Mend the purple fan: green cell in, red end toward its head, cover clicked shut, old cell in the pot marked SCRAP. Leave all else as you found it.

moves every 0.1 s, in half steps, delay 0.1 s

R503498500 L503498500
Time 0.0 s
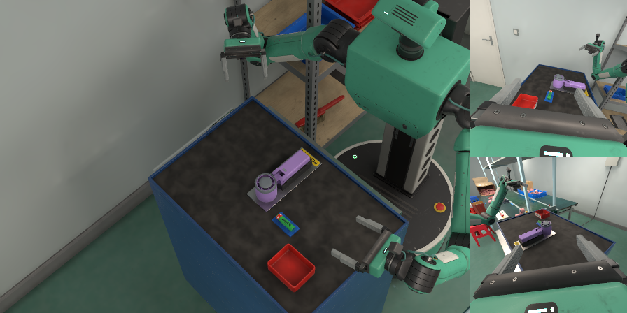C558 R480908576511526404402486485110e490977665 L545903439420514558560506580110e637961451

R501494501 L503496500
R501486501e500488500 L501488501e497488500
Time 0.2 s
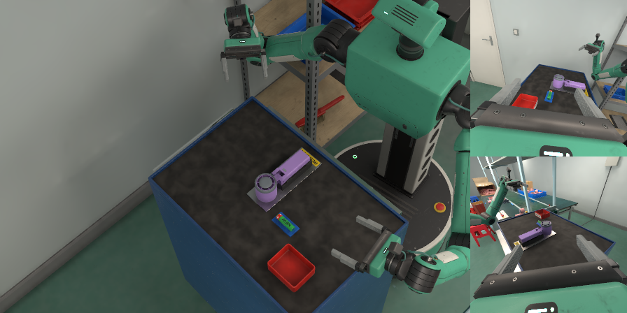C558 R480908576511526404402487485110e490977665 L545902439420514558560506580110e637961451

R503476503e501478499 L503476503e499478501
R504466501e503466500 L503464503e499466501
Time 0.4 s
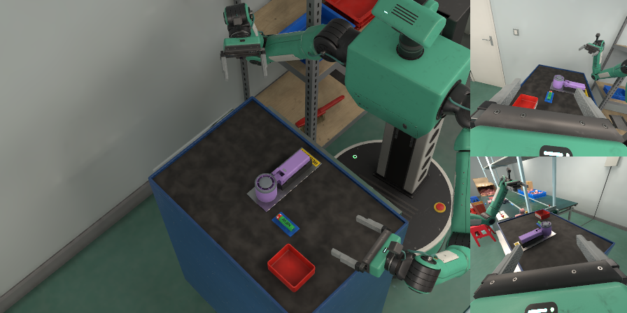C558 R480906576511526404402487485110e489976665 L545901439420514559560506580110e637960451

R504456501e499458501 L504456501e499458499
R503448500e493448501 L503448500e497450497
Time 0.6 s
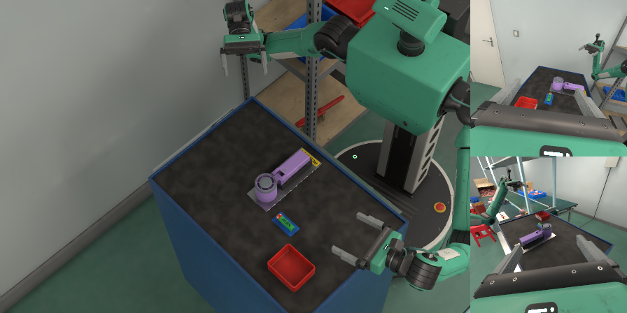C558 R480902576511526404402487485110e490973665 L545897439420514558560506580110e637957451

R501446501e492446503 L503446500e497450497
R501452501e496452501 L501452501e496454499
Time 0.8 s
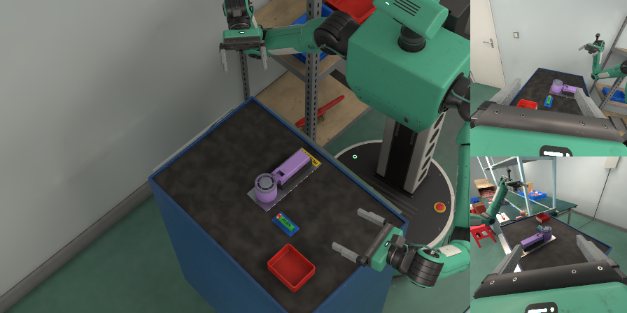C558 R480896576511527404402487485110e489967665 L545891439420514559560506580110e637952451

R504456501e499458499 L503456503e497458500
R504456501e499458499 L504456501e497458500
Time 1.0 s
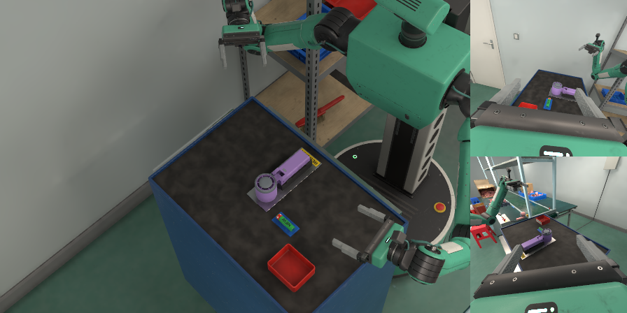C558 R480891576511527404402487485110e488962666 L545886439420514559560506580110e637947451

R503456500e499456501 L503454500e499456499
R501458501e500458500 L503458500e500458500
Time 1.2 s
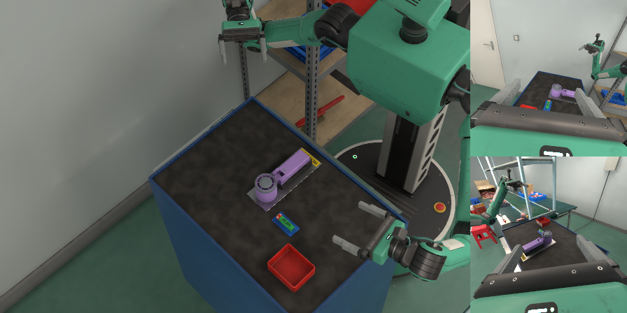C558 R480887576511526404402487485110e488958666 L545882439420514558560506580110e637942451

R501458501e500458500 L503458500e499458501
R503454503e500456500 L504456501e497458500
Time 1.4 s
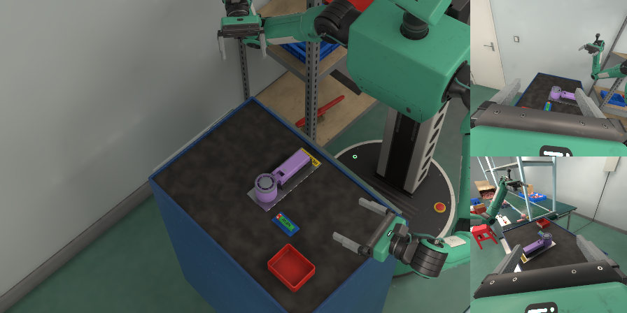C558 R480882576511526404402487485110e488953666 L545877439420514558560506580110e637937451

R504454501e499456501 L503454503e497456500
R504458501e501460499 L503458503e499460501
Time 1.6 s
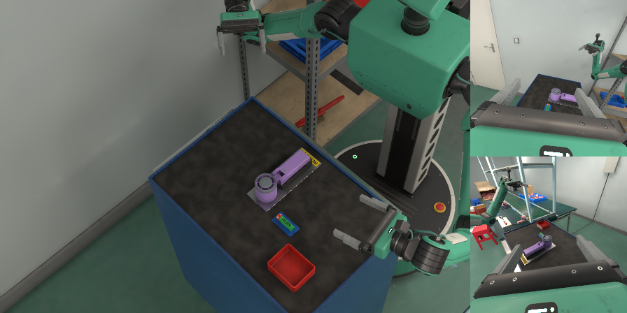C558 R480878576511526404402487485110e488949666 L545873439420514558560506580110e637933451

R503458500e500458500 L501458501e499458501
R503458500e500458500 L503458500e500458500
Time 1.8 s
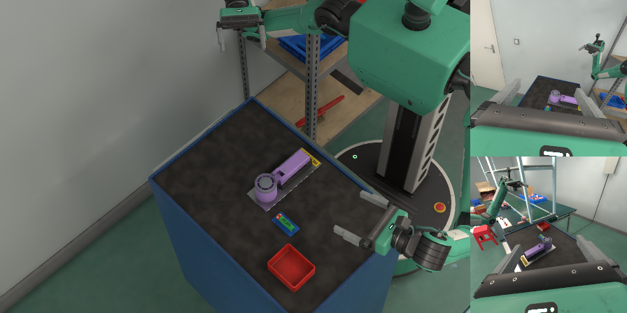C558 R480873576511526404402487485110e488944666 L545868439420514558560506580110e637929451

R501458501e500458500 L503458500e499458499
R503458503e500460500 L504458501e497458500
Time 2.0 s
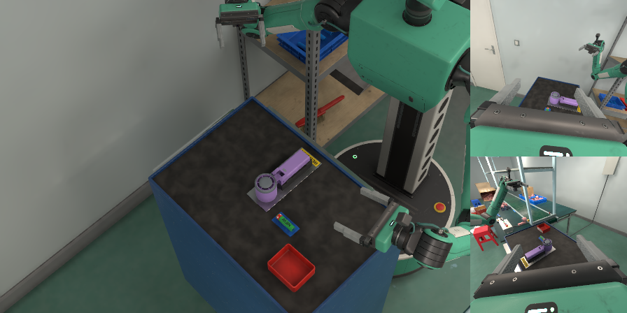C558 R480869576511526404402487485110e488940666 L545864439420514558560506580110e637924451

R504456501e500458500 L503456503e497458500
R504456501e500458500 L503458503e499458501
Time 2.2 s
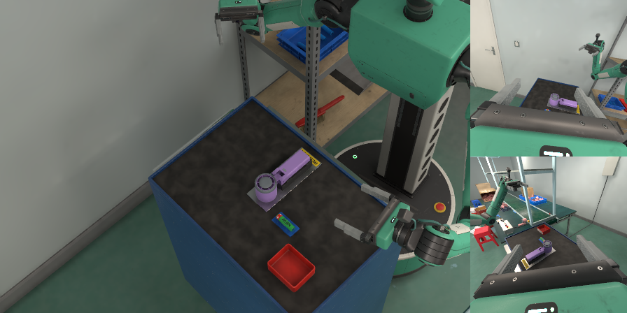C558 R480865576511526404402487485110e489935666 L545859439420514558560506580110e637920451

R503462500e504462499 L503464500e500462503
R501474501e510472499 L503472500e500470503
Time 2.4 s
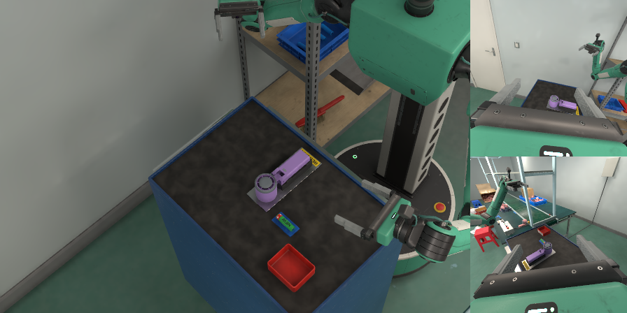C558 R480860576511526404402487485110e489931666 L545855439420514558560506580110e637915451

R503486500e506486500 Le500482503
hold
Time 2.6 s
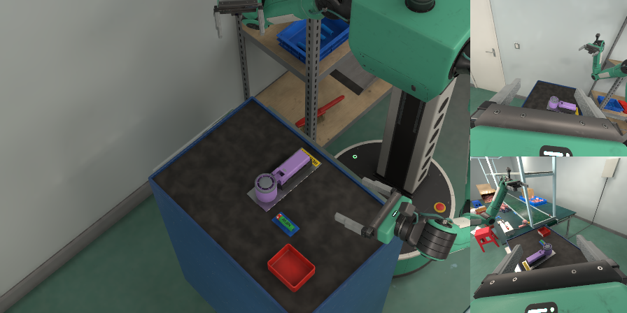C558 R480858576511526404402487485110e490928665 L545853439420514558560506580110e637912451

L503498500
hold
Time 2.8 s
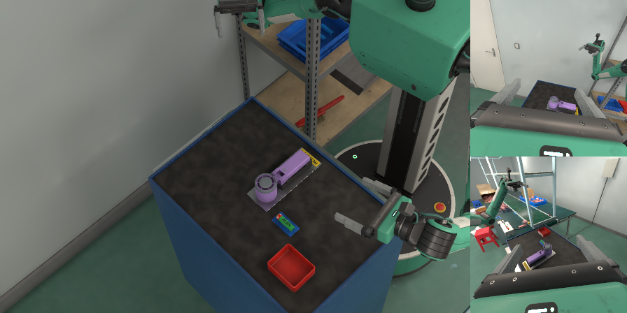C558 R480858576511526404402487485110e490928665 L545853439420514558560506580110e637911451

R503496503
hold
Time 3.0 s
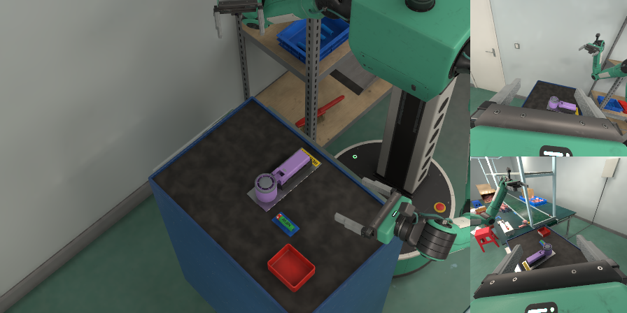C558 R480858576511526404402487485110e490927665 L545853439420514558560506580110e637911451

R506502497501500501460 L500500508500498497460
R507508487504498501460 L496510518500494494460
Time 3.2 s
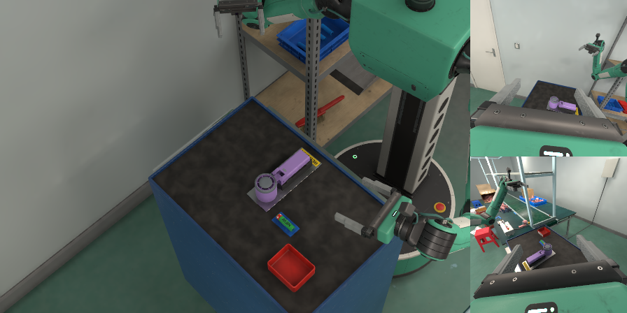C558 R480858576511526404402487485109e490927665 L545853439420514558560506580108e637911451

R511520472507496501460 L486526537500488486462
R515536453513496501460 L478544559500480475500
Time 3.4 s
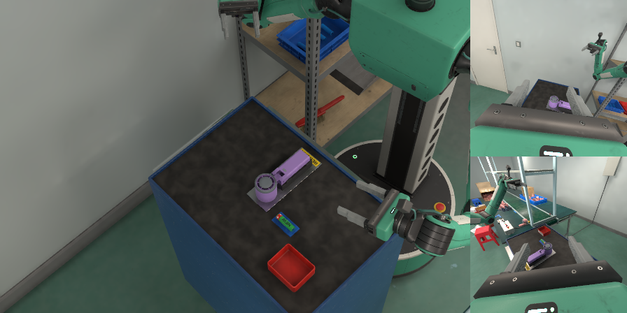C558 R481859574511528405402486484070e490927666 L544855441419517556557504582069e638912451

R520548441516494501460 L472556574500472469500
R522552432517492503460 L469562579501468467500e523518508
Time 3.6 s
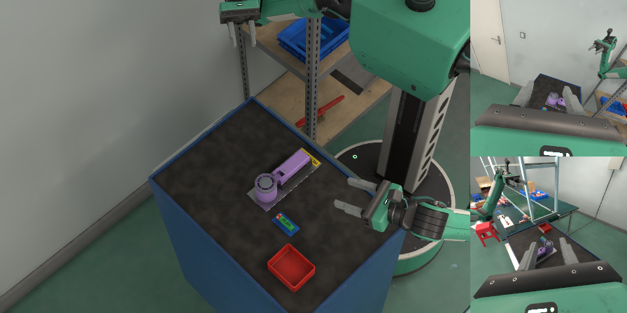C558 R482864568513534407403487482034e489925666 L541860448417526549550498586060e641914452

R522556429517492503474 L468566581503468469500
R521560428520492503500 L468566581501468470500
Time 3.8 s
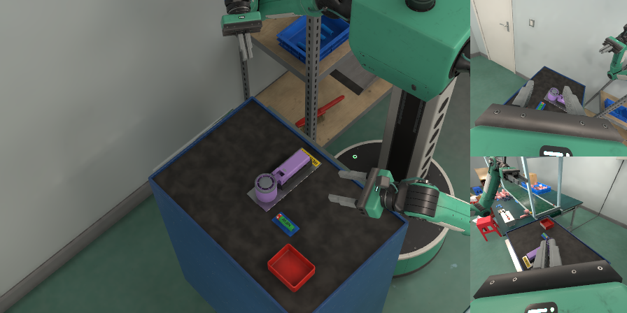C558 R484870560515540409403487478000e486922667 L537867457415535539539492592060e644916453

R522560426520492503500 L469568579501466470500
R522560426517492503500 L471566578501464473500e475506506
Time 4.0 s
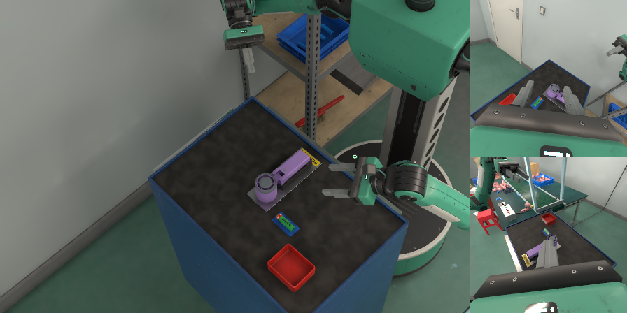C558 R486877552518546413404488474000e483917668 L533875465415545529526489596060e645917454

R522560429517492503500 L471566578500464475500e456512510
R521562431520492503500 L471566578501462476500
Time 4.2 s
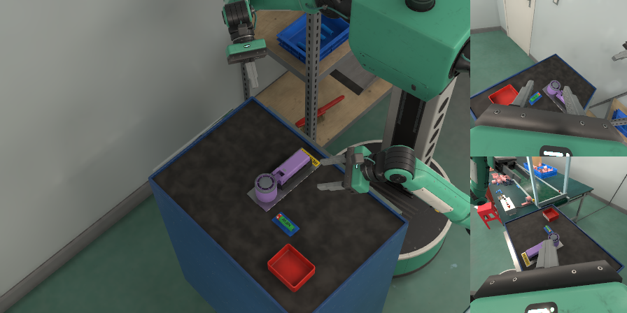C558 R488883544520552417405489471000e477909667 L530882473417553517512486598060e643917454

R519562432517492503500e459494422 L472566576501462476500
R519562432517492503500 L472568576500462477500
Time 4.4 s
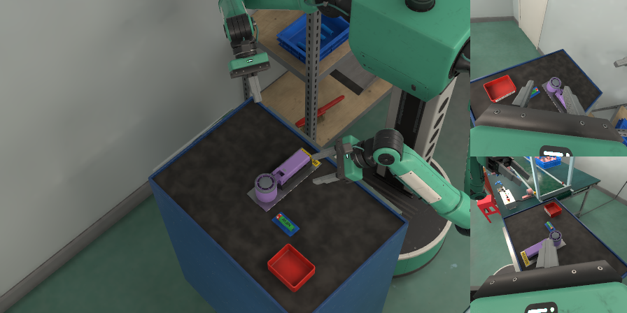C558 R490890537522558421406491467000e471903663 L527889482420560506497485599060e637919455

R521564431517492503500 L473570575498462479500
R521564431517492503500 L476570575498462482500
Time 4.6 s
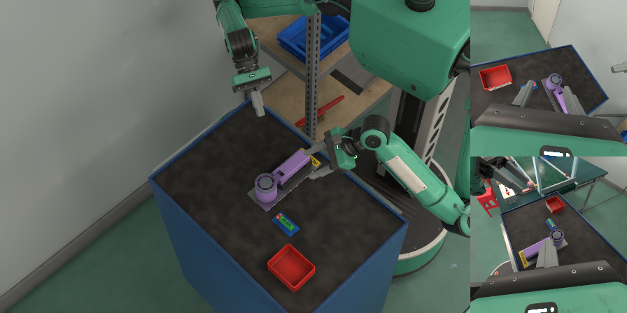C558 R492897529524563426407492464000e468906653 L523897490425566495482487597060e629920458

R522564435517492503500 L476570575499462484500e422496527
R522566438517492503500 L478572574497462486500e425466510
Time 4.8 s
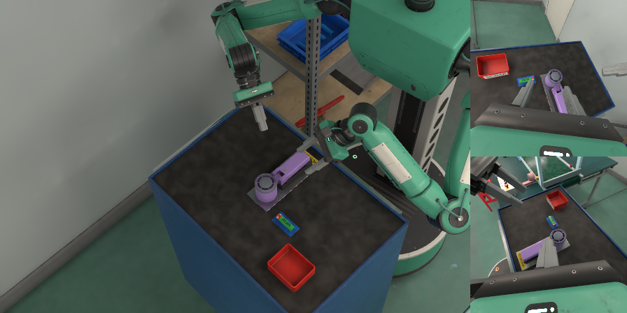C558 R493905522526568431408494461000e467911643 L520905498431571485468489594060e620922462

R520570438516492501500 L479576569494462486500e422450505
R518572442514494503500 L482578567496464487500e419450513
